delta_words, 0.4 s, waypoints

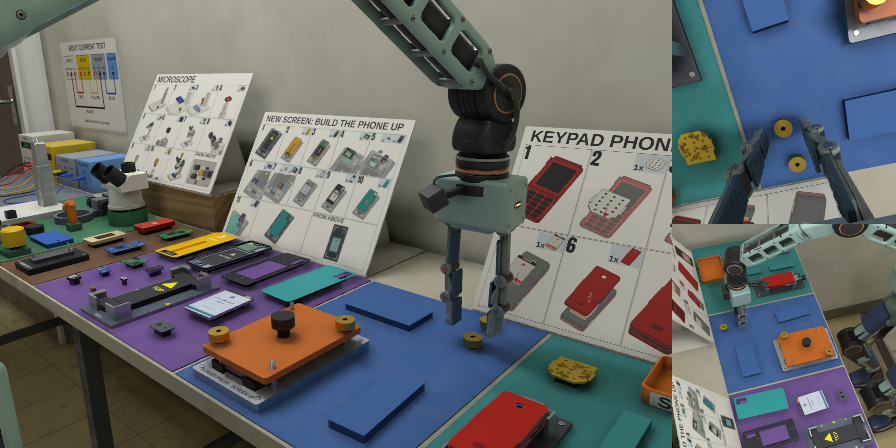R 172 317 675, -1 100 0, -77 -1 64, 44. Base. Camera 366, -1 27 96, 100 3 0

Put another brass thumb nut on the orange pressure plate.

R down 24 near 1 tipaway 0 B500500500
